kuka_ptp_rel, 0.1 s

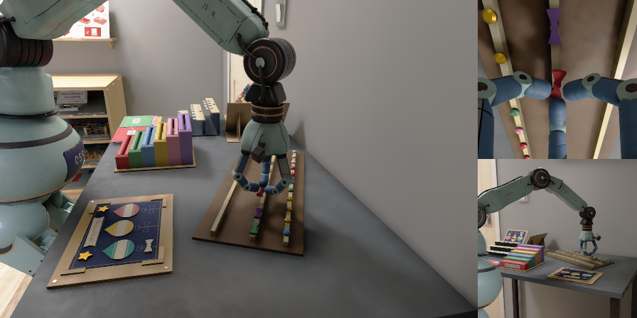R joints 33 50 70 6 53 -163, 502 -344 38, 0 0 -100, -59 80 0, 11, tips 0 -15 133, 12 8 132, -9 6 131. Torso joints 257. Base. Camera 349 -848 336, 18 90 -40, 98 -19 2

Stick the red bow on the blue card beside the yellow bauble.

PTP_REL {A1 0.54, A2 -1.40, A3 1.62, A4 0.10, A5 -0.17, A6 5.94}
GRIP(7.1)
